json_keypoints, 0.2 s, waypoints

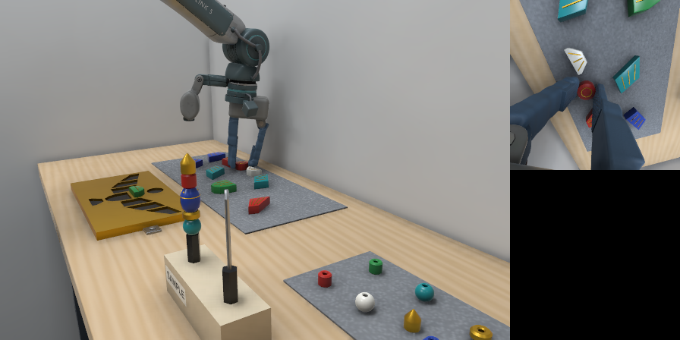R 720 -68 20, -8 9 -99, -69 72 12, 28. Base. Camera 84 -739 269, 69 67 -28, 69 -73 -2
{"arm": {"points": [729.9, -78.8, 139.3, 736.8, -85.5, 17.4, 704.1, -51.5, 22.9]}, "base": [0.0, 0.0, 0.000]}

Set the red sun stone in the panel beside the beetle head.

{"arm": {"points": [721.2, -78.5, 153.9, 724.9, -83.2, 32.4, 698.8, -52.7, 37.1]}, "base": [0.0, 0.2, 0.000]}
